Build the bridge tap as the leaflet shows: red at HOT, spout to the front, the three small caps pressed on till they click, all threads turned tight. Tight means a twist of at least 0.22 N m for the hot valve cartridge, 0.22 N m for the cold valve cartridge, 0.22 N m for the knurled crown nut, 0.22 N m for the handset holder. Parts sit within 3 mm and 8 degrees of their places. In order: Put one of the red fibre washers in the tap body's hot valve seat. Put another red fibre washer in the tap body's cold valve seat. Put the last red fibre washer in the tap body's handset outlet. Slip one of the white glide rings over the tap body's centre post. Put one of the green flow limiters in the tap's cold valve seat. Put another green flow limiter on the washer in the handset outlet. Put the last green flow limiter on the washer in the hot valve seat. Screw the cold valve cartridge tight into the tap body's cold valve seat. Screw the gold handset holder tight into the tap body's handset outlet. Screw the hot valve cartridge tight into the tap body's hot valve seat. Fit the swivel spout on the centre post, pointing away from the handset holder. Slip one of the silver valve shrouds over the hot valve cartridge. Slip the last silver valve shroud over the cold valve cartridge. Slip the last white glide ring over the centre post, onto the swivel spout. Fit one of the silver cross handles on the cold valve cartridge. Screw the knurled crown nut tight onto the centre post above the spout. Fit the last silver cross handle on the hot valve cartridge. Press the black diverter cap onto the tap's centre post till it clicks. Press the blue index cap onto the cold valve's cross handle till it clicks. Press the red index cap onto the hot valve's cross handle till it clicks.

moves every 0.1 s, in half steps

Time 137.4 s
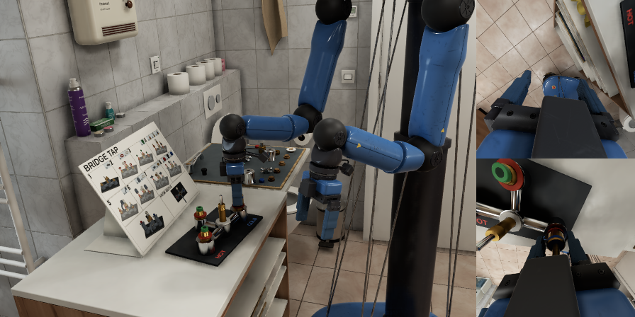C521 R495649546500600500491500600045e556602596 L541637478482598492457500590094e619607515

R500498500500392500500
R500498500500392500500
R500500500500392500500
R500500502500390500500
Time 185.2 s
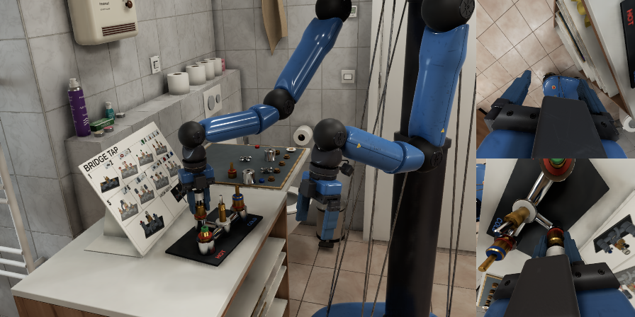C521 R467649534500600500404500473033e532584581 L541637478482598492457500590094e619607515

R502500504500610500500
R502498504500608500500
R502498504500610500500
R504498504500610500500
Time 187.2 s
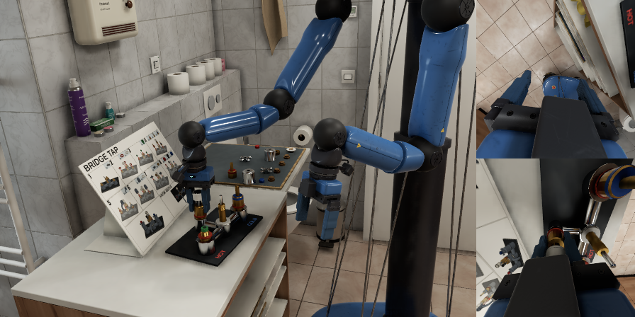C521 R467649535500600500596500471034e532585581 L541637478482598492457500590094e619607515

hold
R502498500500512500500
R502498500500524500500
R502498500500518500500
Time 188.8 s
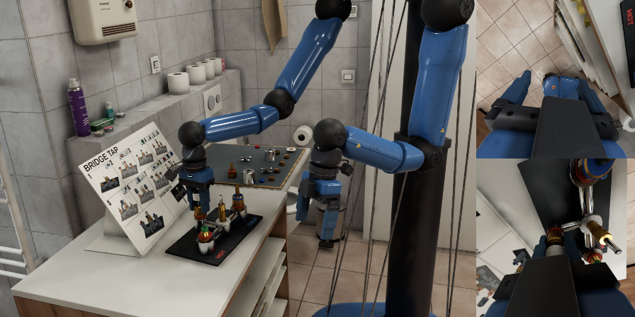C521 R467649535500600500582500443033e532585581 L540637478482598492457500590094e619607515

R502498500500504500513
hold
hold
hold
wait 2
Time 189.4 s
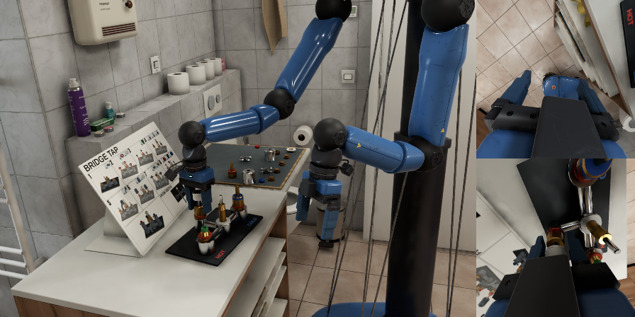C521 R467649534500600500581500442046e532585581 L541637478482598492457500590094e619607515

R500500502
hold
hold
hold
hold
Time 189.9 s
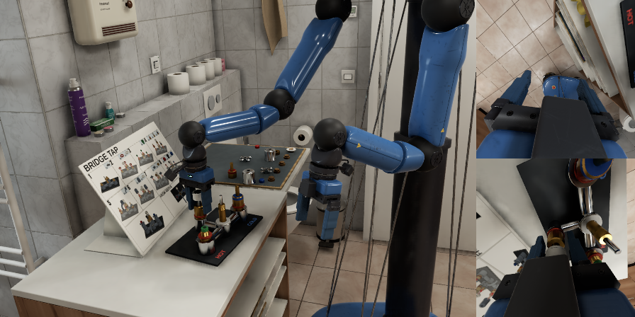C521 R467649535500600500581500441046e532585581 L541637478482598492457500590094e619607515

R502484500
R500466500
R500444500
R500430502500498500500
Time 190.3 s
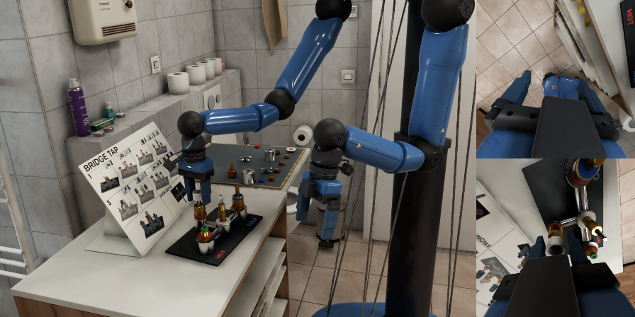C521 R467639535500600500581500441046e532585581 L541637478482598492457500590094e619607515

R503434514500488500500
R507448532500474500500
R511472553500456500500
R514490571500442502503
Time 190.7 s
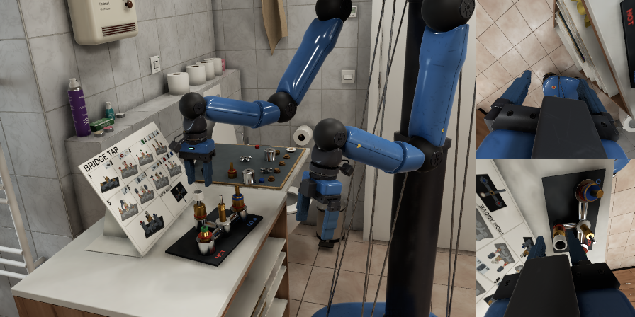C521 R469630543499600500593501464046e534588585 L541637478482598492457500590094e619607515

R515504579499436506500
R515508579497436508500
R515512579499436508500
R515512577503436508500
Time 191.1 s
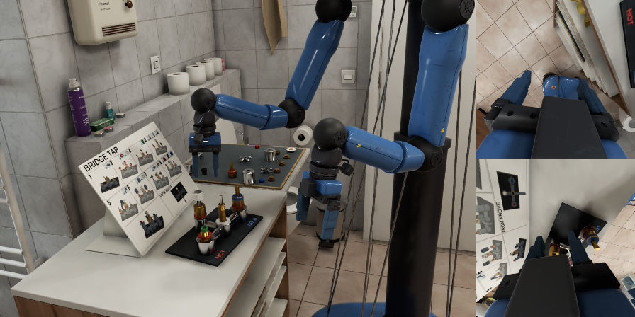C521 R472632561494600496599507512049e543597596 L541637478482598492457500590094e619607515

R515512577505436506500
R515512579506434503500
R515512581508434503500
R517512581508434503500
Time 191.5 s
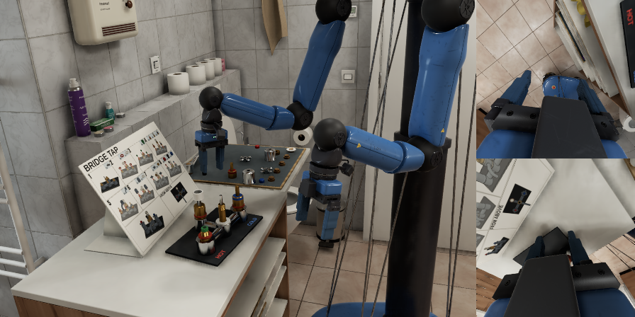C521 R475635578492600497581508558049e550602605 L541637478482598492457500590094e619607515

R517512579506434501500
R517512579508436501500
R517512579508436501500
R515512579508434501500
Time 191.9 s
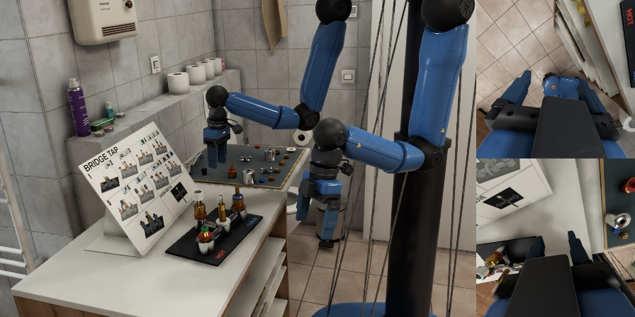C521 R479637596492600498543505590049e557605611 L541637478482598492457500590094e619607515

R515512579508434501500
R517512579508436501500
R517512581508436501500
R517510581508434499500
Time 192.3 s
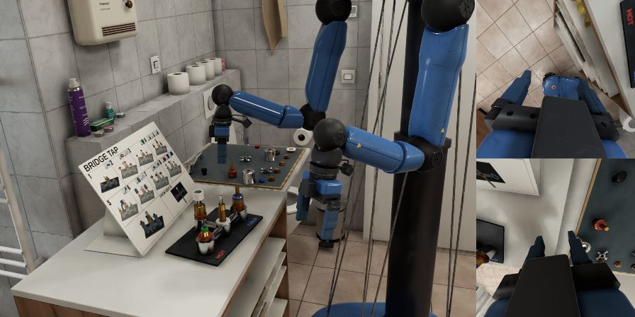C521 R483640613491600499495501600049e563606616 L541637478482598492457500590094e619607515

R515510579510434499500
R515512579510434499500
R517512579508434497500
R519514579505436494500
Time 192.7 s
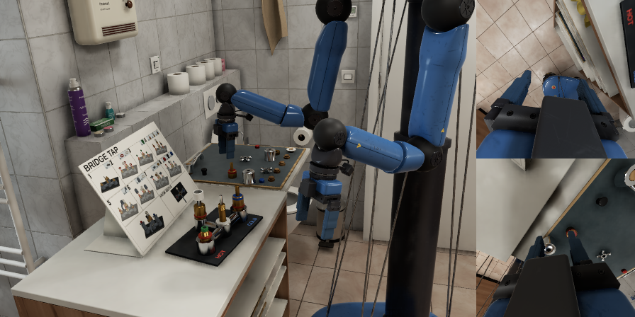C521 R486643631493600500447496585049e566607619 L541637478482598492457500590094e619607515

R519520577503438490500
R516526571503442490500
R510528549501458492500
R506526526500476496500
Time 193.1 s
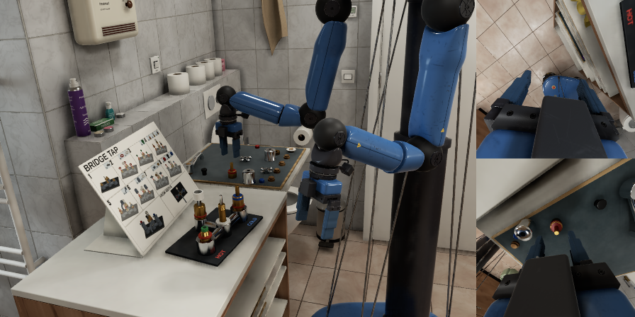C521 R489648644500600499420500560049e564606622 L541637478482598492457500590094e619607515

R503514508
R502504502502498500500
hold
hold
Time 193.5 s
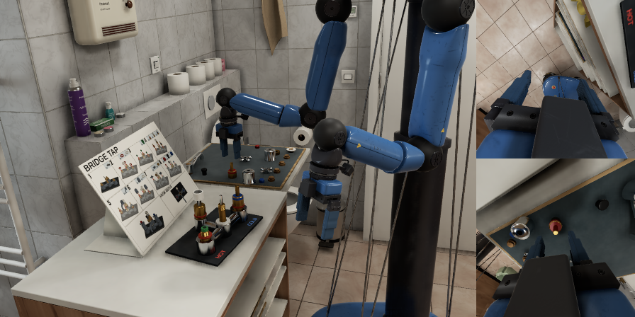C521 R490650645500600500419500558049e565606622 L541637478482598492457500590094e619607515

hold
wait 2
R500512498
R500530498
R500554500
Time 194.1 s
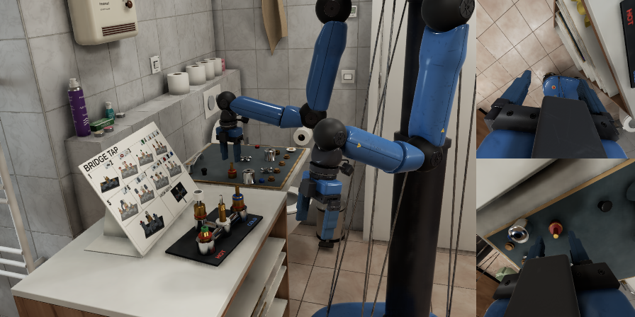C521 R489654644500600500419500558049e565606622 L541637478482598492457500590094e619607515

R498570500
R500562500
R500544500
R500530500
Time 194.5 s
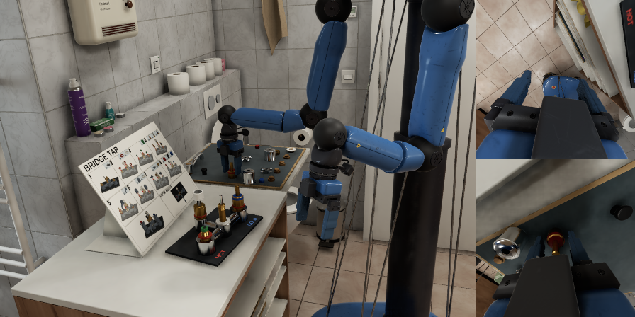C521 R489667644500600500419500558049e566607621 L541637478482598492457500590094e619607515

R500520500
hold
R500502500
R500500500500500500472
hold
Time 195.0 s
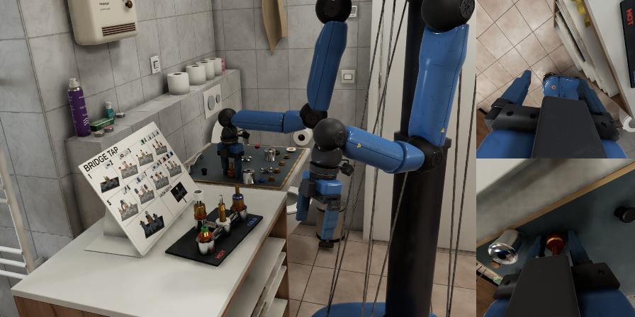C521 R489669644500600500419500558049e566607621 L541637478482598492457500590094e619607515

hold
hold
hold
hold
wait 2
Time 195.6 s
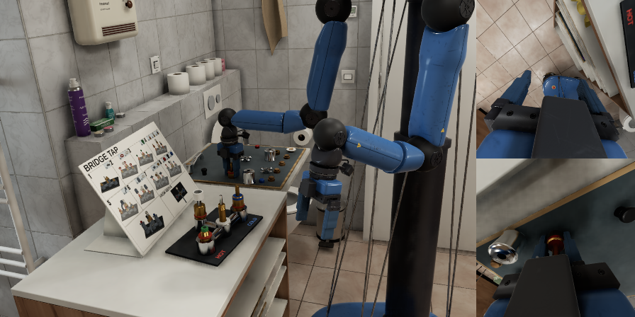C521 R489669644500600500419500558033e566607621 L541637478482598492457500590094e619607515

R500484500
R500468496500498500500
R498452472500488500500
R495444446500474500500
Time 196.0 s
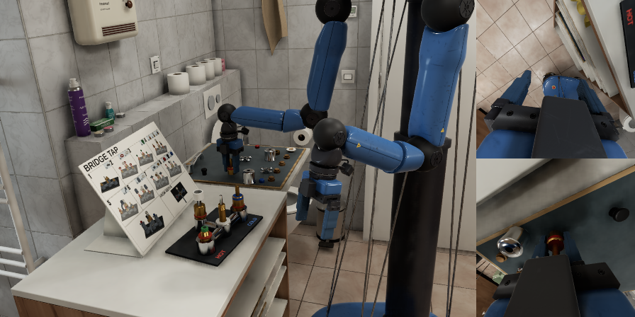C521 R489663642500600500417500555033e566607621 L541637478482598491457500590094e619607515

R491448424500464500500
R490458409500456500500
R489466401500454500500
R489470401498452498500
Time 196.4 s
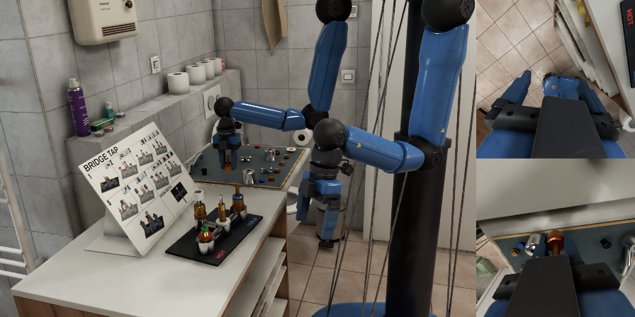C521 R487653623499600501404499527033e566607618 L541637478482598491457500590094e619607515

R487470401498452498500
R487468401498452500500
R487468399498452500500
R487468399498452502500
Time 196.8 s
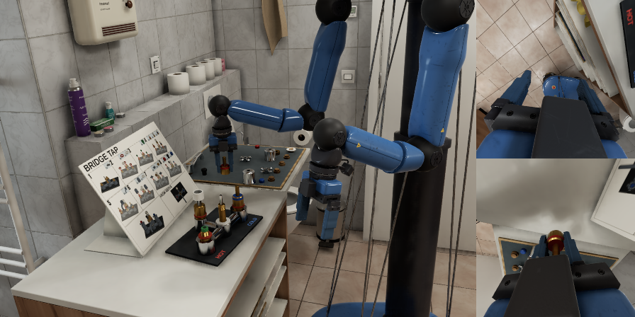C521 R484646601500600500400500490033e561606613 L541637478482598491457500590094e619607515

R487470399499452506500
R485468399497452510500
R485468401497452510500
R485468401497452508500
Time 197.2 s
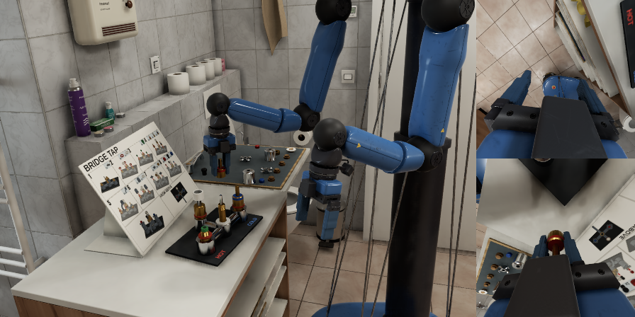C521 R481640579494600498411494455033e556604607 L541637478482598491457500590094e619607515

R487470401498452504500
R487468399500452502500
R487468399502454502500
R489468401502454502500
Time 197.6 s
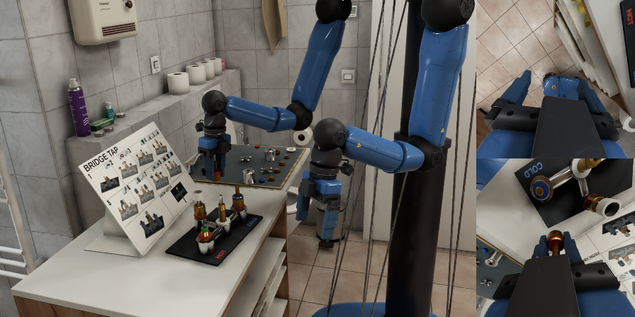C521 R478633557493600497433493426033e548599597 L541637478482598491457500590094e619607515

R489468401502452500500
R489468401502452498500
R491468402505452494500
R492468404507454491500
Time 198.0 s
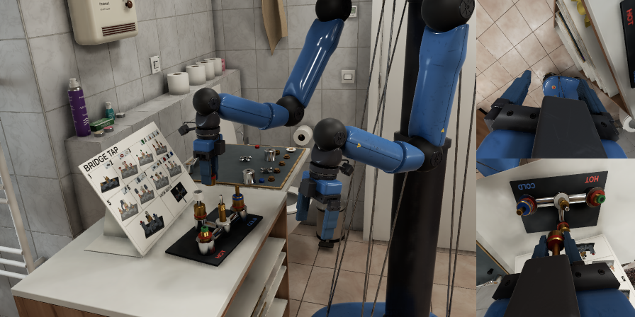C521 R476626535496600498465497407033e539590583 L541637478482598491457500590094e619607515

R489468403505454494500
R490470403502452498500
R490476405500454500500
R490484413498458500500
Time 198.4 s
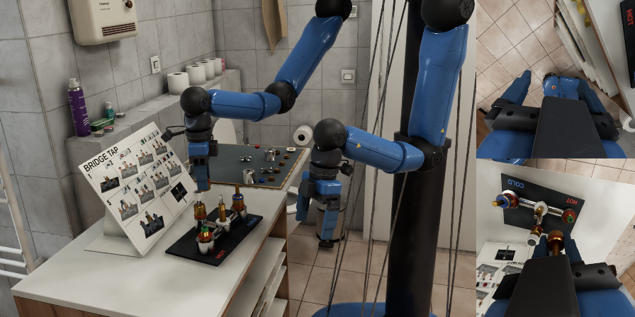C521 R473621513500600501500501400033e530574567 L540637478482598491457500590094e619607515

R493498440498472500500
R495512470498486500500
R497512490498494502500
hold
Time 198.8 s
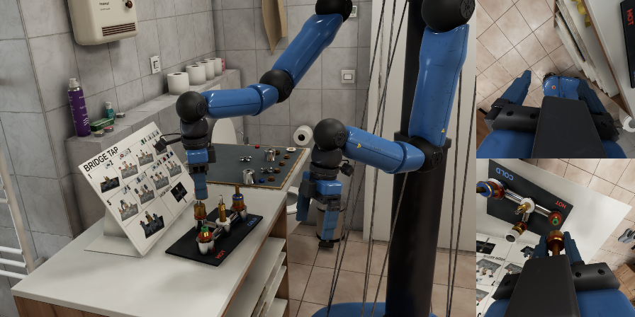C521 R472622504500600500515500401033e528566562 L541637478482598492457500590094e619607515

R500498502500500500500
hold
hold
R500500500
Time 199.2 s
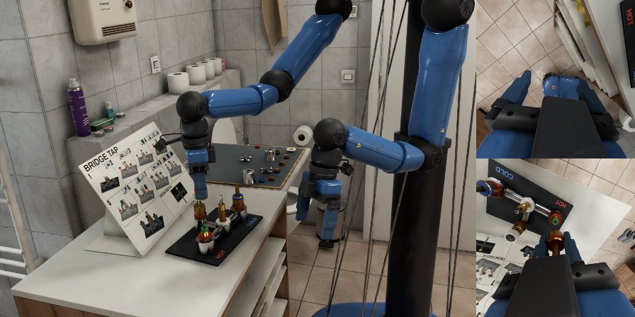C521 R472622504500600500515500401033e528566562 L541637478482598492457500590094e619607515

R500510500e500510500 L500510500e500510500
R500526500e500528500 L500526500e500526500
R500540502e500540500 L500540502e500540500
R500546500e500544500 L500548500e502542502
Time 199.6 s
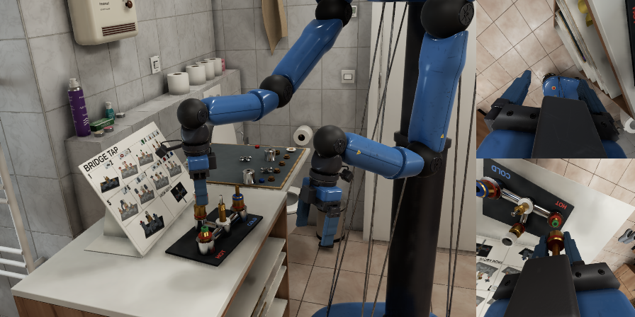C521 R472628504500600500515500401033e528571562 L541642478482598492457500590094e619613515

R500548500e500542500 L500548500e502542502
R502540500e500542500 L502542500e500540500
R502526500e500540500 L502528500e498540498
hold
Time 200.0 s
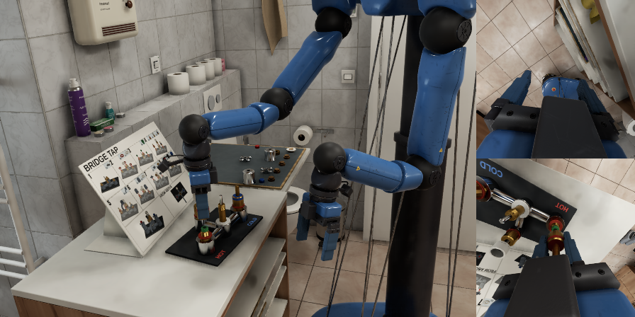C521 R472637504500600500515500401033e528580562 L541652478482598492457500590094e619622515

hold
hold
R500502502
hold
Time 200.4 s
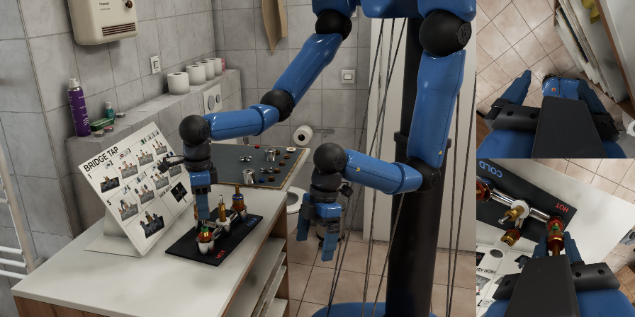C521 R472637504500600500515500401033e528581561 L541651478482598492457500590094e619622515

hold
hold
hold
hold
R502508500
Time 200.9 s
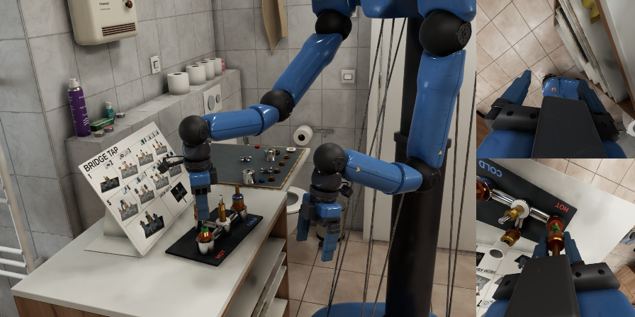C521 R472637504500600500515500401033e528581562 L541652478482598492457500590094e619622515

R500522500
R500534502
R500540502
R500532500
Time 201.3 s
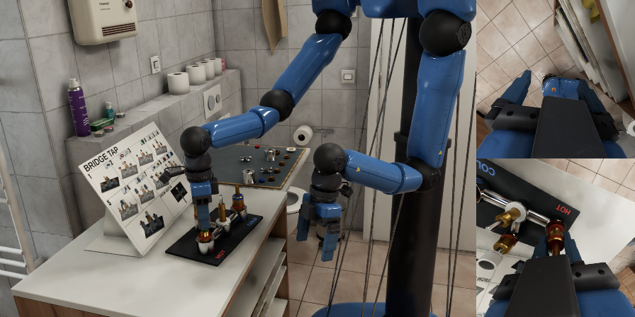C521 R472645504500600500515500401033e528581562 L541652478482598492457500590094e619622515

R500516500
R500508500
R500508500
R500504500
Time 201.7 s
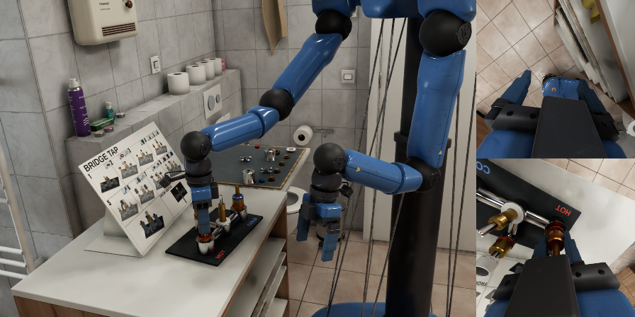C521 R472647504500600500515500401033e528580561 L541652478482598492457500590094e619622515

hold
hold
R502500500
hold
hold
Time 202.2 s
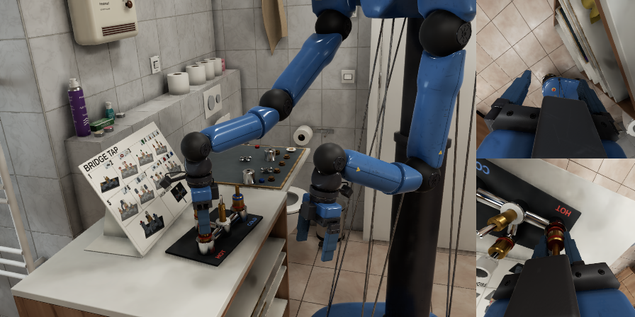C521 R472647504500600500515500401033e528580561 L541652478482598492457500590094e619622515

R500504500
R500508500500508500500
R500506500500546500500
R500502500500586500500
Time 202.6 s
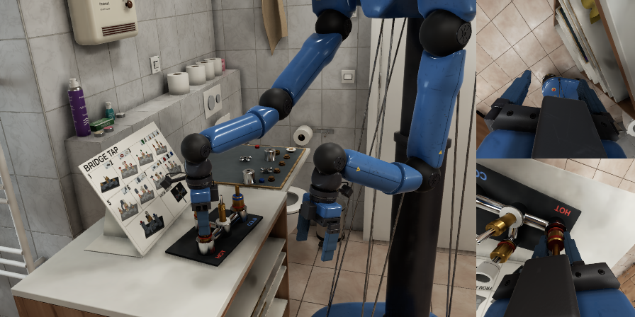C521 R472648504500600500500500400033e527579561 L541651478482598491457500590094e619622515

R500502500500606500500
R500502500500608500500
R500502500500608500500
R500502500500610500500
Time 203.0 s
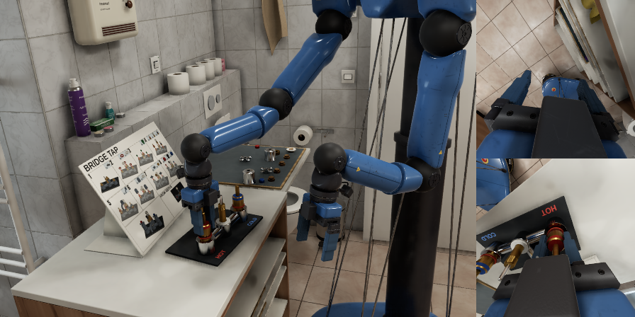C521 R472648504500600500427500431033e527579561 L541652478482598492457500590094e619622515

R500502500500610500500
R500502500500608500500
R500502500500608500500
R500502500500610500500
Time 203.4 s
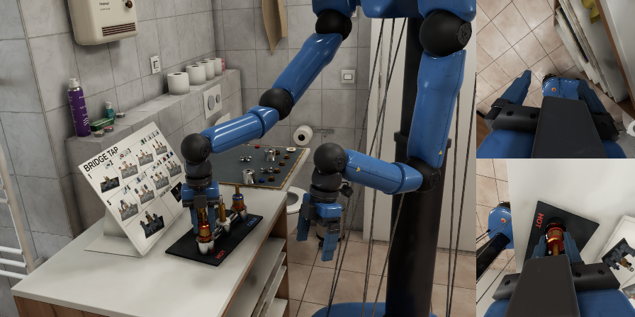C521 R472648504500600500400500507033e527580561 L541652478482598492457500590094e619622515

R500500500500610500500
R500500500500608500500
R500500500500608500500
R500500500500610500500
